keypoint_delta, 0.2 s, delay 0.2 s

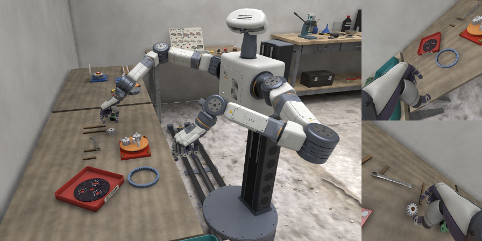R -381 628 1300, 0 100 0, -100 1 -8, 33, tips 15 14 124, 15 79 125, 6 43 74, -10 40 66, -22 39 59. L 12 541 820, -1 100 1, 97 0 23, 32, tips 15 -15 124, 15 -79 125, 6 -43 74, -10 -41 66, -21 -39 60. Base. Camera 705, 0 44 90, 100 1 0

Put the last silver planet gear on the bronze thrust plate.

R499530501498500508500499495t500499500m500500500r500500500l501500500 L500501499500500500500500500t500500500i500500500m500500499l500500500
